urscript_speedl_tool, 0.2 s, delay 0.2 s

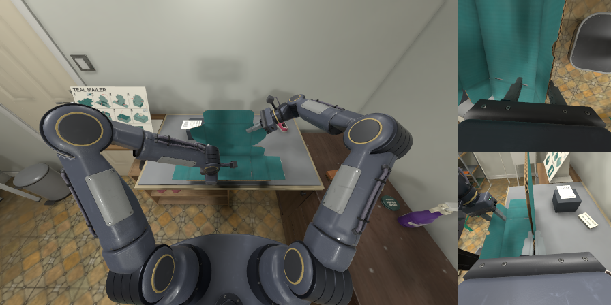R 93 481 535, -81 58 2, 0 -3 100, 2. L -75 619 366, -5 96 26, 0 26 -97, 51. Base. Head 0 50. Camera 1587, 0 77 64, 100 0 0

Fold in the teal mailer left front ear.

speedl(in_tool([0.000, 0.000, 0.000, 0.00, 0.00, 0.00]), a=5) # right
rq_move(255) # right
speedl(in_tool([-0.170, -0.020, 0.044, -0.10, -0.12, 0.01]), a=5) # left
rq_move(117) # left
set_base([0.000, 0.000, 0.00])
set_head([0.00, 0.00])
